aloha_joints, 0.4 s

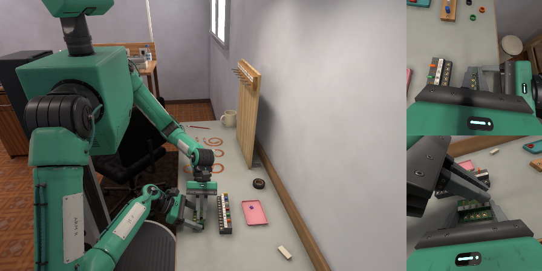R joints -1 39 -66 122 -46 -76 -92, 388 -166 21, 86 -10 -49, -13 -99 -1, 70. L joints 30 8 -66 99 -130 67 -30, 395 -188 59, -8 -65 -75, -99 13 0, 11. Torso joints 689. Camera 369 -756 718, 6 87 -50, 100 -8 -2
[0.518, 0.135, -1.147, 1.720, -2.263, 1.162, -0.522, 0.10, -0.012, 0.678, -1.145, 2.133, -0.806, -1.327, -1.610, 0.63, 0.689]

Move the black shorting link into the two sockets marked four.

[0.512, 0.134, -1.154, 1.697, -2.265, 1.147, -0.536, 0.00, -0.012, 0.679, -1.145, 2.128, -0.802, -1.323, -1.606, 0.55, 0.688]
